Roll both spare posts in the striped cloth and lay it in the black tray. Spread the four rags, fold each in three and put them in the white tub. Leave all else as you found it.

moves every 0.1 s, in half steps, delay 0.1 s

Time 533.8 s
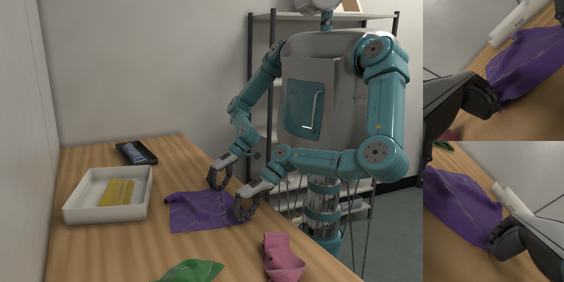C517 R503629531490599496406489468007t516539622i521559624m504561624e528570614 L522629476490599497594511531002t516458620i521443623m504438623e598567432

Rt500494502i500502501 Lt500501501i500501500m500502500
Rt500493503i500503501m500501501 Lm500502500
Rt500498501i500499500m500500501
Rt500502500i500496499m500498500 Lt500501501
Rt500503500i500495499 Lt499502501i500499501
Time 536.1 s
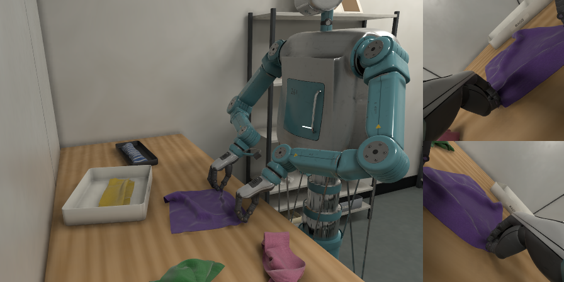C517 R503629531490599496406489468000t516541623i521556625m504555624e528570614 L522629476490599497594511531000t515455623i522446625m504448624e598567432

R488480495 L490480493500498500500t500499501i500506499m500504500e488488493
R482466491m500493497 L483468491t500497501m500505500
R480462491500500502500 L483462491t500496500i499506499m500505500
R479462489500498502500m500493497 L482460491498500502500t501495498m500503499
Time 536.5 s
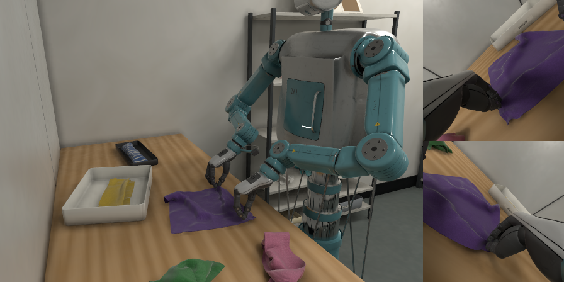C517 R501624530490599496406489468000t515542623i520556625m505555624e527569613 L519624475490599497594511532000t515457625i522448626m504450626e596565430

R488476493i500483493 L488476495t502482493i498514495m500508496
Lt500500499i499502499m500499499
Lm500498499
L500500500
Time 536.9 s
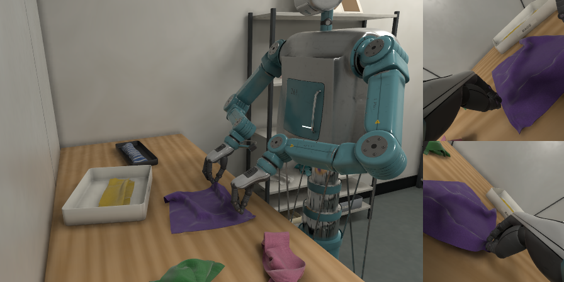C517 R498620529489599496406489467000t516541623i521556625m504554624e525568613 L517620474489599496594512532000t514457625i522449626m504451626e595564429

R500500500t502522490m500493497 Lt501497499i500501500
Lt501495498m500501499
Lt501496499m500501500
Lt501497499
